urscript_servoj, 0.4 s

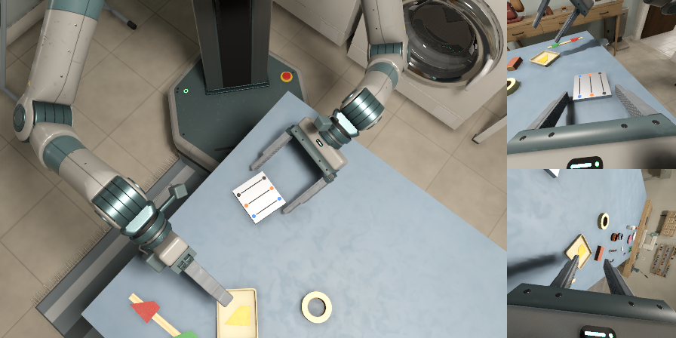R joints 41 34 -34 104 -128 64 -88, 724 -148 97, 62 51 -60, 47 38 80, 60. L joints 15 21 -26 124 -128 73 -19, 514 4 22, 36 -75 -56, -90 -43 0, 114. Torso joints 652. Camera 780 -98 948, -32 7 -94, 17 99 1
servoj([0.7128, 0.5918, -0.5997, 1.8161, -2.2333, 1.1193, -1.5360]) # right
rq_move(135) # right
servoj([0.2649, 0.3591, -0.4515, 2.1640, -2.2399, 1.2728, -0.3383]) # left
rq_move(28) # left
set_torso([0.652])

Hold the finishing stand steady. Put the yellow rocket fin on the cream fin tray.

servoj([0.7206, 0.6018, -0.5947, 1.8317, -2.2194, 1.1344, -1.5284]) # right
servoj([0.3014, 0.4175, -0.3746, 2.2825, -2.1530, 1.3719, -0.2530]) # left
